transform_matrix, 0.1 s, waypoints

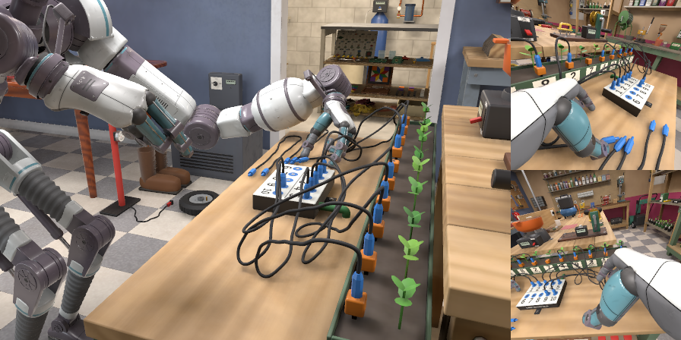R 702 -296 196, 17 62 -76, 97 -25 1, 50, tips 21 9 154, 21 106 155, 9 55 93. L 837 204 21, -33 -56 -76, -84 54 -3, 51, tips 22 -9 153, 21 -107 155, 8 -54 93. Base. Camera 1084 -857 409, -35 86 -37, 93 37 0
right matrix: 0.186 0.968 0.170 0.702 0.740 -0.251 0.624 -0.296 0.647 0.009 -0.762 0.196; gripper: 0.050; thumb: 0.021 0.009 0.154; index: 0.021 0.106 0.155; middle: 0.009 0.055 0.093
left matrix: -0.428 -0.843 -0.327 0.837 -0.633 0.537 -0.557 0.204 0.645 -0.031 -0.764 0.021; gripper: 0.051; thumb: 0.022 -0.009 0.153; index: 0.021 -0.107 0.155; middle: 0.008 -0.054 0.093
base: 0.000 0.000 0.000

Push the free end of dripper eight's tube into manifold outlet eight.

right matrix: 0.182 0.969 0.168 0.702 0.742 -0.248 0.623 -0.296 0.645 0.012 -0.764 0.195; gripper: 0.051; thumb: 0.022 0.009 0.153; middle: 0.009 0.055 0.092
left matrix: -0.374 -0.884 -0.280 0.849 -0.667 0.467 -0.581 0.202 0.645 -0.031 -0.764 0.021; index: 0.022 -0.107 0.155
